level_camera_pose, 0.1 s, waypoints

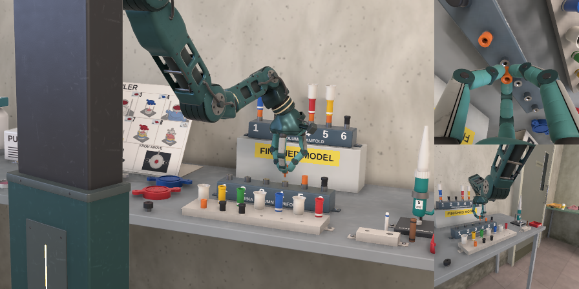R 197 446 1903, 0 100 -1, -99 0 -14, 9, tips 0 -11 151, 10 6 151, -13 7 152. Base. Camera 551, 1 20 98, 100 -3 0
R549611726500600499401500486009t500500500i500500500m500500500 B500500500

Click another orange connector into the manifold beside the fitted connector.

R550613727500600500401500486000t500515491i480489486m522487485
